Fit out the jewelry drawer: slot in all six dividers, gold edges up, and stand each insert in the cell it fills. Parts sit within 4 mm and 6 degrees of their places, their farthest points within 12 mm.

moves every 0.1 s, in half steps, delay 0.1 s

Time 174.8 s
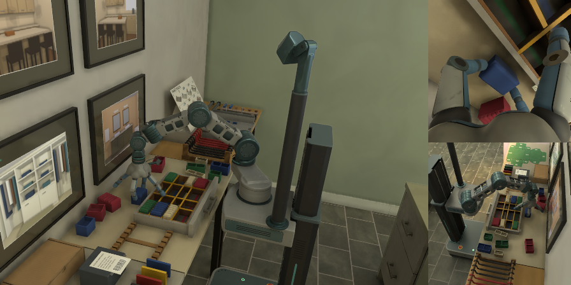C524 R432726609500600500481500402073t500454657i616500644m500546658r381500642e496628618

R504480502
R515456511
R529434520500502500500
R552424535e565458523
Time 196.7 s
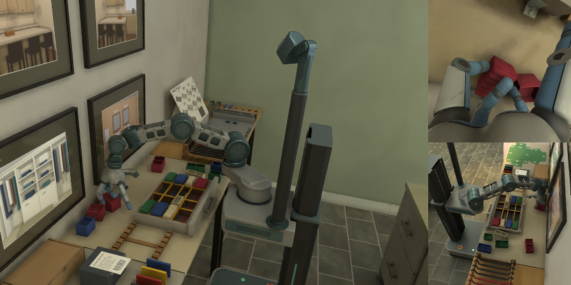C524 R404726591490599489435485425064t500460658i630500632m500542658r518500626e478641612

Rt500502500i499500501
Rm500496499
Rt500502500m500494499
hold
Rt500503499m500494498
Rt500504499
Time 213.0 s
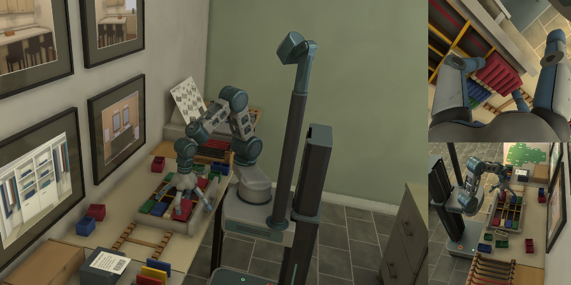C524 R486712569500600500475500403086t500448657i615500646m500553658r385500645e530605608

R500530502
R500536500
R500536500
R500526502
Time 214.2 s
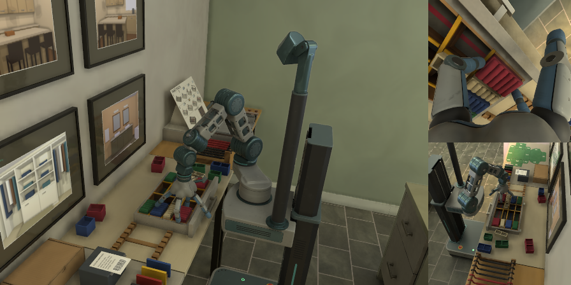C524 R486721569500600499475499403086t500448658i615500646m500553658r384500645e527608605

R500494500r500500499
R500490500
R500480500i503500498m500501500r498500498
R500472500t500499500i506500495r495500497
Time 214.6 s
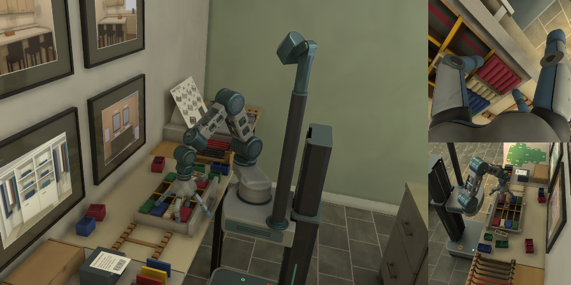C524 R486720569500600498475499403093t500444658i615500646m500556658r384500644e527607605

R500474500i507500494
R500484502i506500495r495500496
R500492500i504500496r496500497
hold
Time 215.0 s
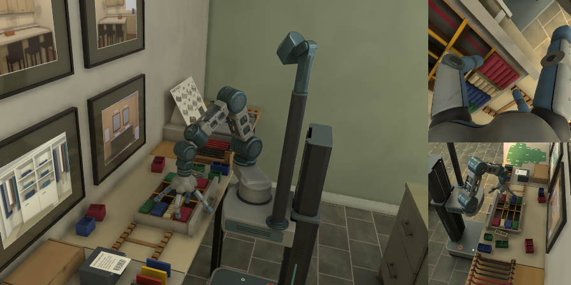C524 R486715569500600498475498403094t500443658i621500641m500557658r379500641e529606607

Rr498500498
Ri501500499
hold
R498500500500498500500t500512500m500488500
R498500500500496500500
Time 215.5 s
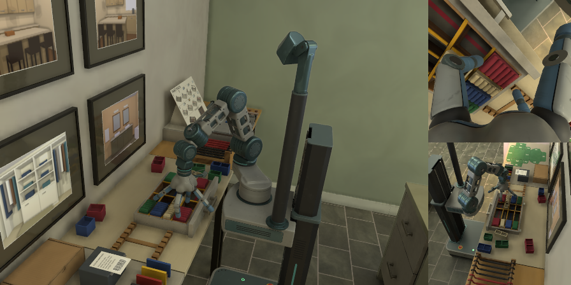C524 R486715569501600498475499403094t500444658i624500639m500556658r376500638e529606607

R494500498502490500500t500512500m500488500
R488500497504480500500t500512500m500487500
R478500493504470498500t500512500m500487500
R466500492504464498500t500513500m500487500
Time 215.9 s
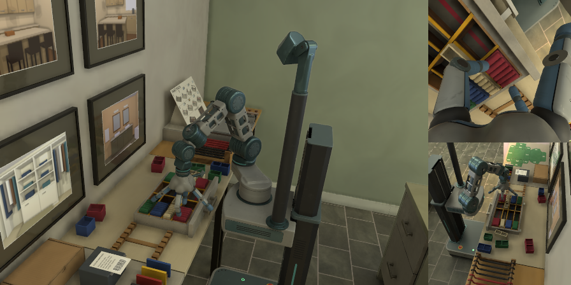C524 R484715569501600500485500401062t500460658i624500638m500541658r376500638e528606606

R451500489504462498500t500513500m500487500
R437500483506462500500t500513500m500487500
R423500480506462500500t500513500m500487500
R413500477506460500500t500504499m500493499
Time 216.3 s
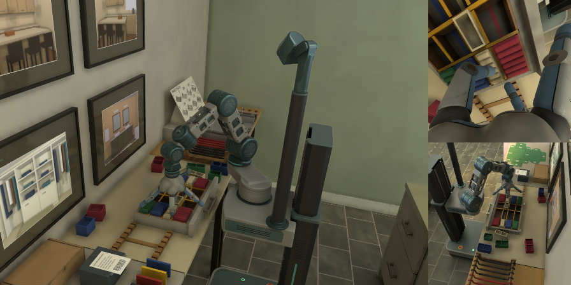C524 R473715566502600504513504401031t500476658i624500638m500526658r376500638e519609602

R403500475506462502500t500507497i499500501m500490496r501500501
R394500474506462502500t500504500i500500499m500495500r500500499e436540459
R390500472506462502500t500506498i499500500m500492497r501500500
R390502474504460504500t500510495i496500503m500484492r504500503
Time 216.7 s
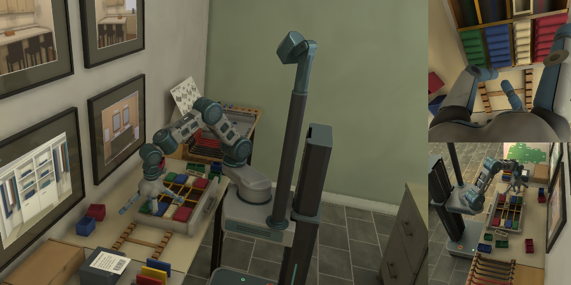C524 R452715561501600509540507409014t500484657i623500639m500516656r377500639e505615594

R390502472504460504500t500500501i501500499m500500501r499500499
R390500472504462504500t500502499i501500500m500496498r499500500
R390500472504462506500t500506497i498500502m500491495r502500502
R392500472506462506500t500499500i501500500m500501501r499500500
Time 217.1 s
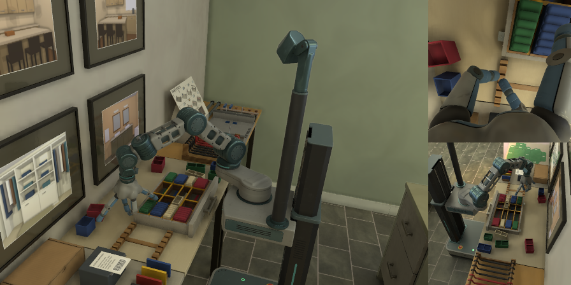C524 R429715555497599511565510424003t500488655i623500639m500510654r377500639e490624584

R399500475506462506500t500502499i496500504m500496498r505500504
R405500475504460506500t500497502i493500505m500504503r507500505
R417500480504460508500t500496502i502500499m500504503r498500498
R431500484504462508500t500500501i500500499m500499500r499500500
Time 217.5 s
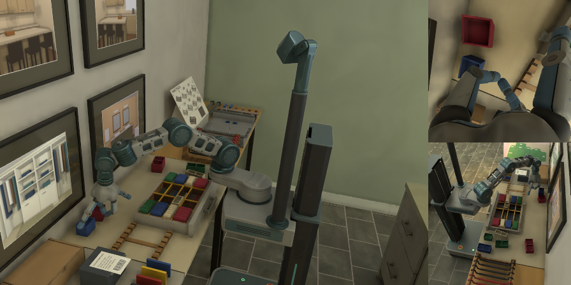C524 R408715549492599513583514446000t500489655i618500643m500508654r382500643e477632573

R445502487504462508500t500497502i506500495m500506503r494500495
R457506490502462506500
R472514494502466506500m500506503
R484522497502474506500
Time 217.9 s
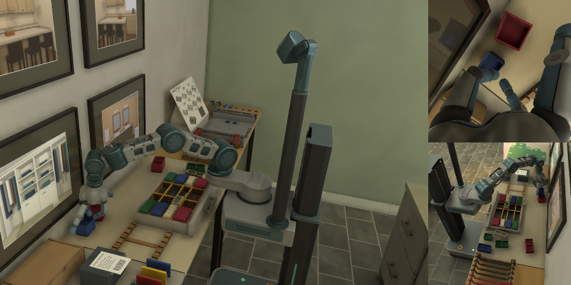C524 R397716547485598512594518471009t500486657i623500639m500513656r377500639e471636568

R492522498502484504500e502512504
R496514500e502512504
R498508500
hold
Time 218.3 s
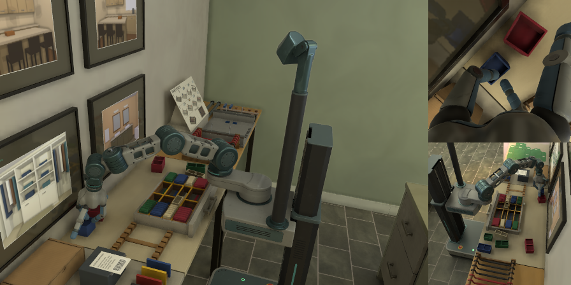C524 R396720547482598511596520481011t500485657i624500638m500515657r376500639e470638568

hold
hold
R500504500
R500510498
R500520498
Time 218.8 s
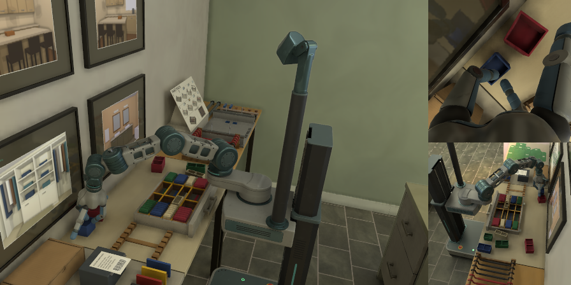C524 R396720546481598511596520481011t500485657i624500638m500515657r376500639e470639568

R500526498
R502524500
R502514502
R500506502
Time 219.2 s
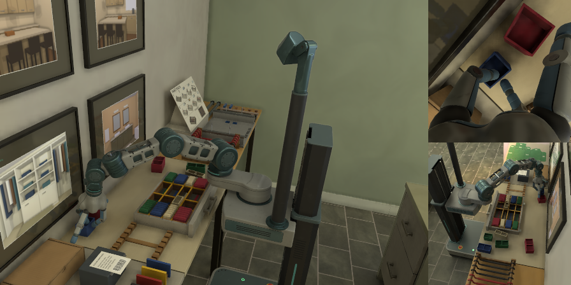C524 R396725546482598511596520481011t500485657i624500638m500515657r376500639e470641567

hold
hold
R500498500
hold
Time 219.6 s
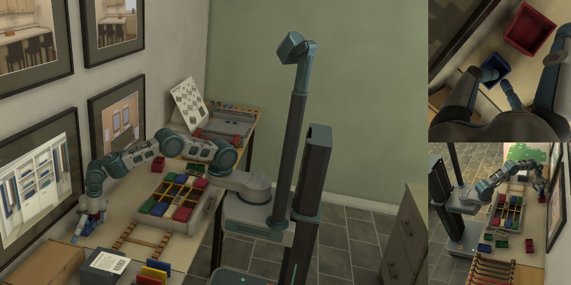C524 R396726546481598511596520481011t500485657i624500638m500515657r376500639e469641568

hold
Rt500504500m500495500
hold
Rt500504500m500495500
Rt500505500m500495500
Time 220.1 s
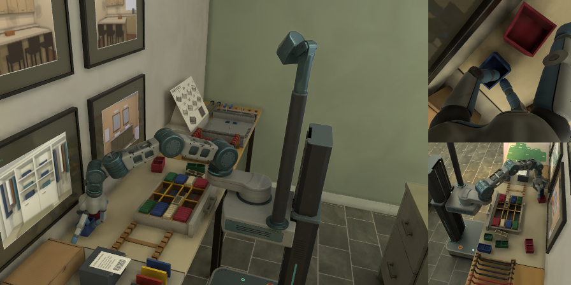C524 R396726546481598511596520481005t500488657i624500638m500512658r376500639e470641568

Rt500501500
Rt500502499i499500501m500496498r501500501
Ri497500503m500496497r503500502
Rt500502498i496500503m500497497r503500503
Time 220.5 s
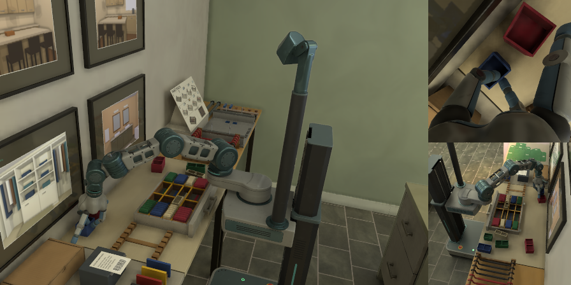C524 R396726546481598511596520481002t500489658i624500639m500509658r377500639e470641568

Ri496500503r504500503
Ri497500502r506500505
Ri495500504r504500503
Rr504500503
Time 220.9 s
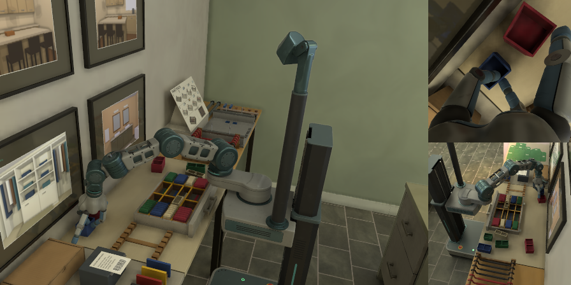C524 R396726546482598511596520481002t500489657i619500642m500510657r382500643e469641568

hold
hold
R500492500
R500480500500502500500
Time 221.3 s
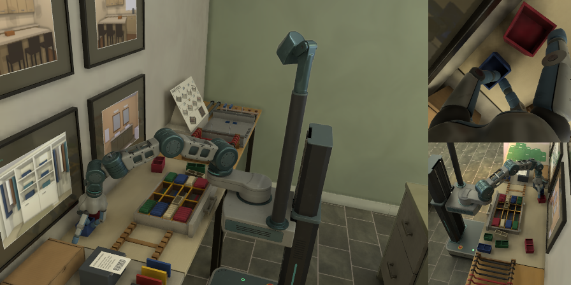C524 R396726546482598511596520481002t500489657i615500645m500510657r385500645e469641568

R500454500500506500500
R500432500500510500500
R502420500500520500500
R504422502500530500500
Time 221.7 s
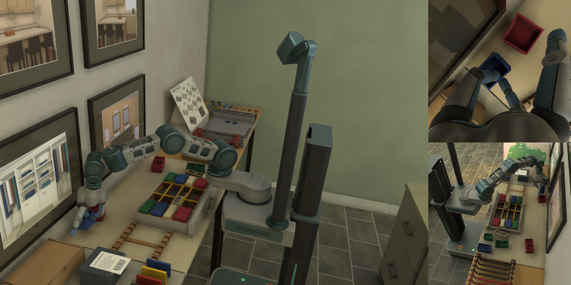C524 R396715546482598512595520475002t500489657i615500645m500510657r385500645e470637567

R506440504500536500500
R508462504500540500500
R510484507502540500500
R512496507502540500500
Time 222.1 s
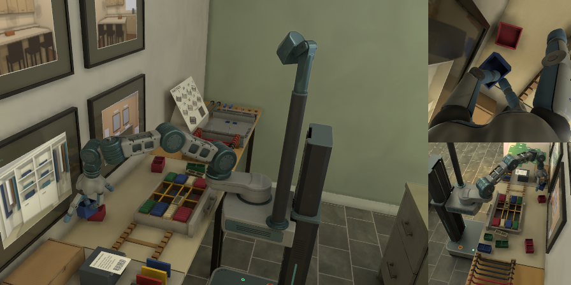C524 R397704547486598516585520451002t500489657i615500645m500510657r385500645e471633562

R517500511502540500500
R519500515500540500500e493510488
R523500517500538498500
R525502519500538498500
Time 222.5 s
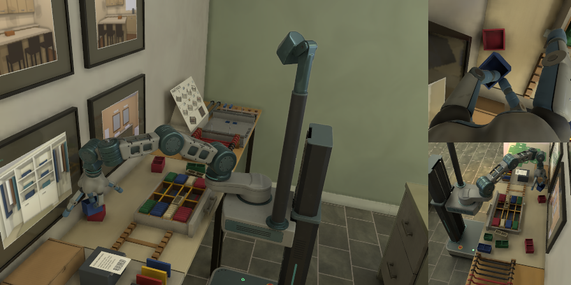C524 R400704550491598519567520429002t500489657i615500645m500510657r385500645e470634559

R529500520502540500500
R533500524502540500500
R535500526500538500500
R538500530500538500500
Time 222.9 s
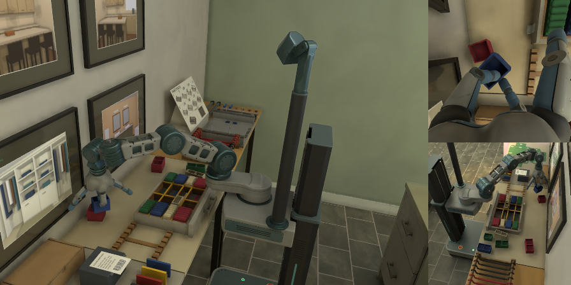C524 R407704554497598521544521413002t500489657i615500645m500510657r385500645e471634560

R540500532500540500500
R542500530500540498500
R544500534500540498500e509508524
R546500538500538498500e514506529
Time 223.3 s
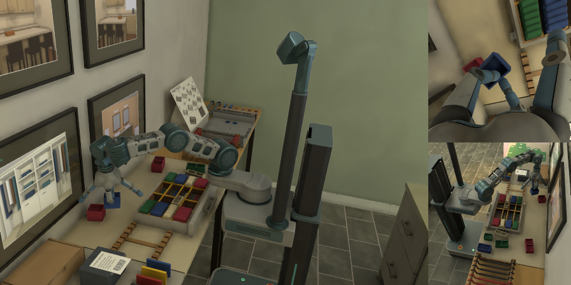C524 R415704561503598521518520404002t500489657i615500645m500510657r385500645e474635567

R546500538500538498500e522502539
R548500539500538498500e526494545
R548500541500540498500e526496545
R548500541500540498500e526498543
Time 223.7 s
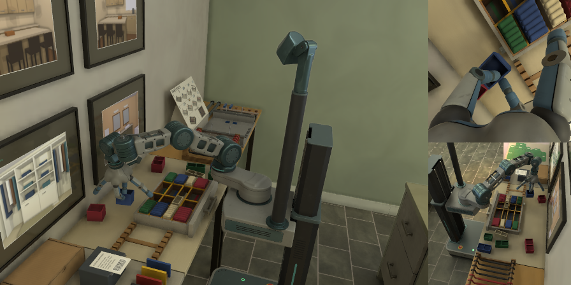C524 R425704569509598519490520403002t500489657i615500645m500510657r385500645e478636575

R546500542500538500500e530496544
R546500540500538498500e532498544
R546500540500540498500m500498499e532498544
R546500540500540498500e532502540
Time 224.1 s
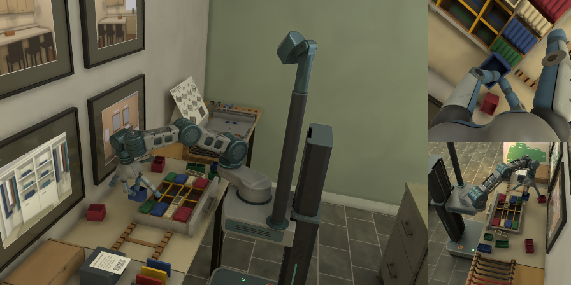C524 R435704577514598516463520409002t500489657i615500645m500510657r385500645e485636584

R544498538500538500500
R542500536500538500500e536502536
R538500534500540498500e532498536
R540500534500540498500e534502534
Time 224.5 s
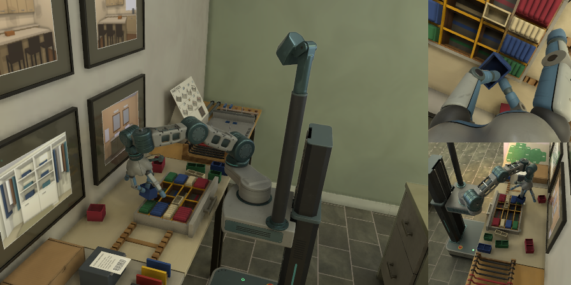C524 R444704585518598511438520424002t500489657i615500645m500510657r385500645e492636592

R536500530500538498500e532504530
R534500528500538500500e527506525
R529498526500540500500e525508523
R527500525500540500500e527508523
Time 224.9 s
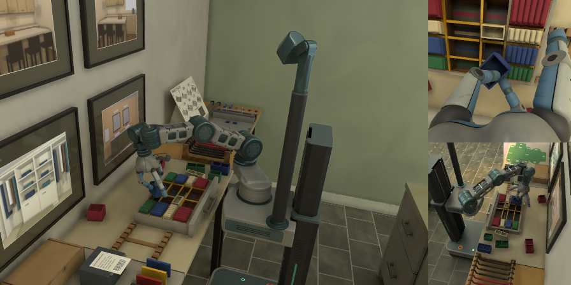C524 R452704591520598506419520444002t500489657i615500645m500510657r385500645e499637598

R525500523500538498500e525508523
R521500519500538498500e521510519
R517498515500538500500e519510515
R515498513500540500500e515512513
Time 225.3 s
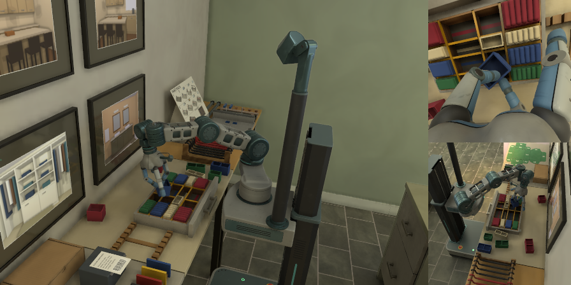C524 R456704595521598500407520470002t500489657i615500645m500510657r385500645e504639603

R513500511500538500500e513512511
R511500509500538498500e511510511
R508500506498538498500e511512511
R506500506500538500500e515512509
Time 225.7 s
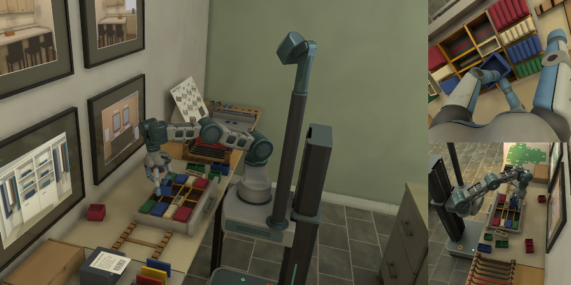C524 R459704597521598494402521497002t500489657i615500645m500510657r385500645e507641605

R504502504500536500500
R502506502500532500500
R500516502500520500500e510524503
R502522502500510500500e510528501
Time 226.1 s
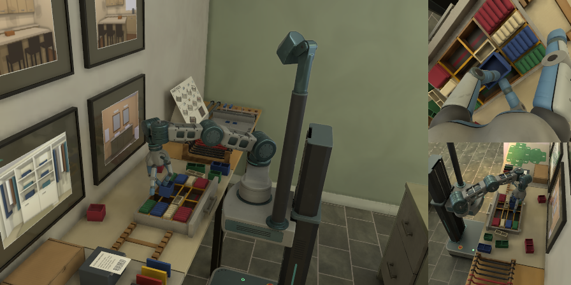C524 R460705598518598489404521521002t500489657i615500645m500510657r385500645e509644607

R502518500e504520500
R498510500e500510500
R500504500e500502500
Re500500500
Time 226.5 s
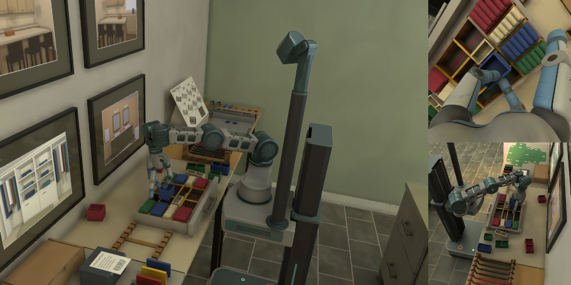C524 R460708598518598488405521524002t500489657i615500645m500510657r385500645e510649607

R500500500
hold
hold
hold
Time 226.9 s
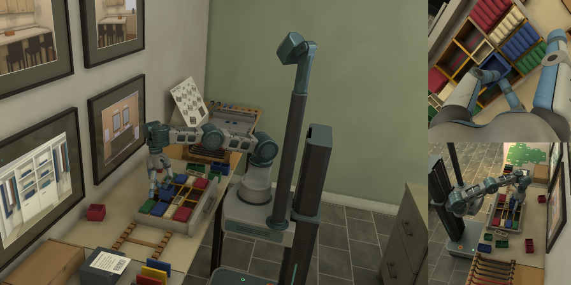C524 R460708598518598488405521524002t500489657i615500645m500510657r385500645e510649607

R498500500498502496500
R498500500498502492500
R496504502495502486500
R498510502495500484500
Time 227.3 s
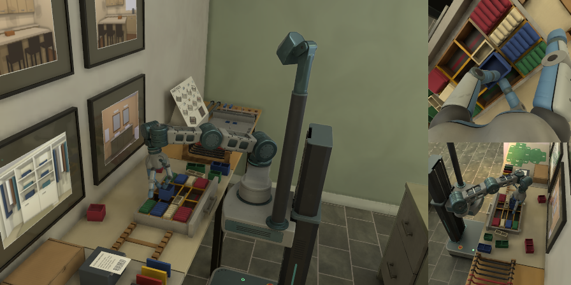C524 R460709598522597487406524524002t500489657i615500645m500510657r385500645e509649608

R498522502497500488500
R498532500
R500538500
R500540500498500500500
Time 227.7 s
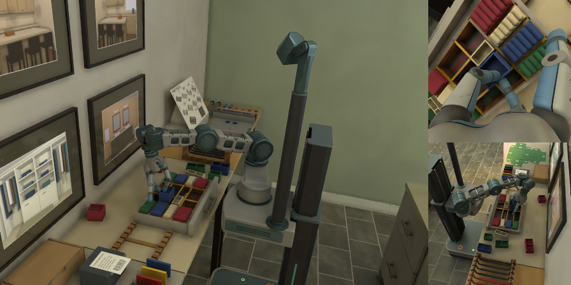C524 R459714598528595485408531524002t500489657i615500645m500510657r385500645e504651609

R500538500
R500532500
R502520500
R502510500
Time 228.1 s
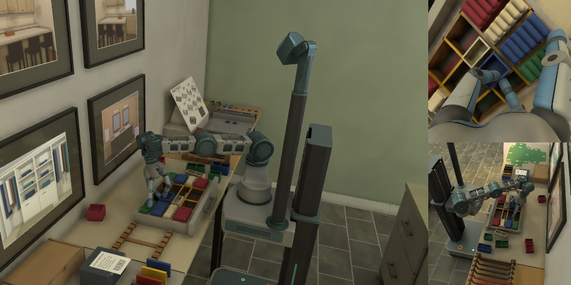C524 R459721598529595485408532524002t500489657i615500645m500510657r385500645e503659608

R500504502
hold
hold
hold
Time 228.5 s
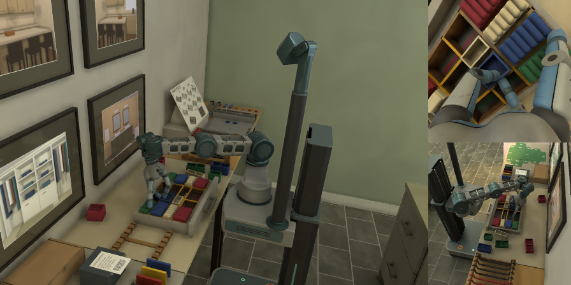C524 R459722598528595484408531524002t500488657i615500645m500509656r385500645e503660609

R500502500t500502499m500499500
Rt500501500m500499500
Rt500498500m500502500
R502498500t500497500m500504500
R502492500
R498482500
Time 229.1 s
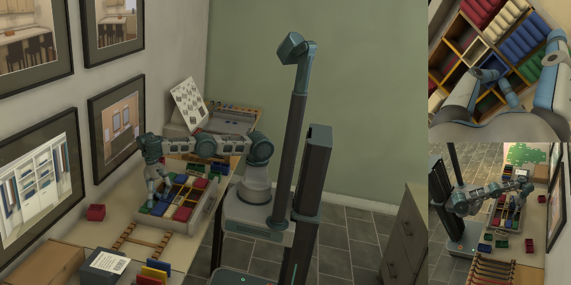C524 R459721598528595485408531524005t500486658i615500645m500510656r385500645e503660608

R490472497502500502500i502500498m500502500r498500498
R479468489502498504500i505500496m500502501r495500496
R455478478505494510500i507500495m500502501r493500495
R430492468507492518500i506500495m500502501r494500495
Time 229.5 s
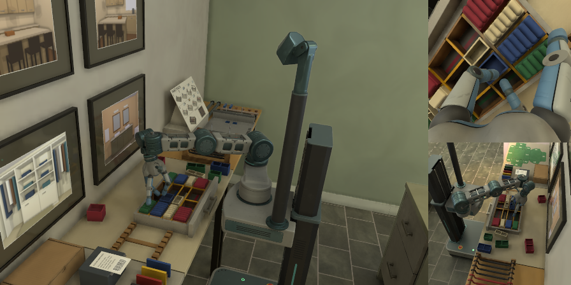C524 R457716597527595485407530523009t500485657i617500644m500513657r383500644e503655608

R412498459509488526500i504500496r496500496
R403498453510486532500
R399500451510484536500
R399500455510484536500i501500499r499500499
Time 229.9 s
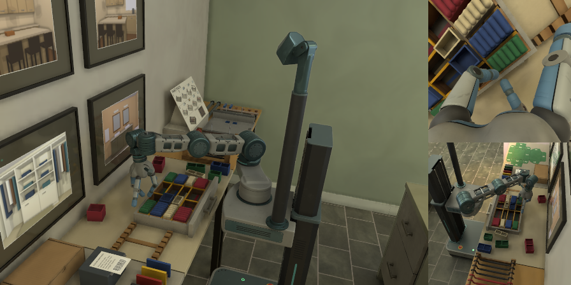C524 R440715589513599493402514517011t500485657i623500639m500515657r377500639e495658602

R418500462508486530500
R436500471503490524500
R447500479503492520500e498526492
R447502479503492520500
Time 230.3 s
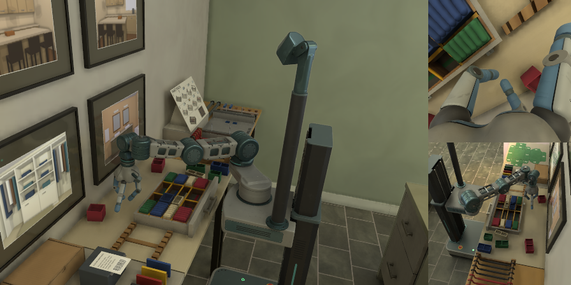C524 R422715581493600498401493508011t500485657i624500638m500515657r376500638e489663595

R434502469503490524500e506514508
R420506462503488526500e498508508
R432510466499490522500e494508504
R451520477499494516500e490514501
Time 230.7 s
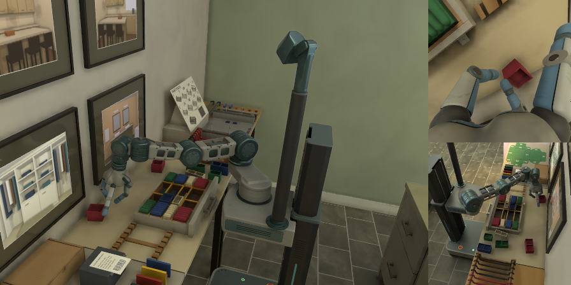C524 R408716575479598500402479500011t500485657i624500638m500515657r376500638e487665595

R473518489e498510502
R490510497
hold
R500502500
